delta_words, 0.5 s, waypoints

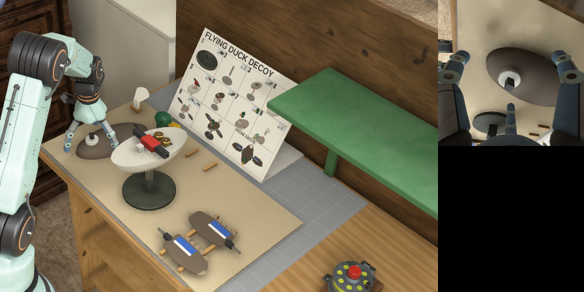R -299 1218 1382, 1 100 0, 84 -1 54, 142, tips 0 -81 146, 70 40 147, -70 40 147. Base. Camera 1268, 4 66 75, 100 -6 0

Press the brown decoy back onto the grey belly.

R down 25 tipaway 0 close 1t500500500i500500500m500500500 B500500500
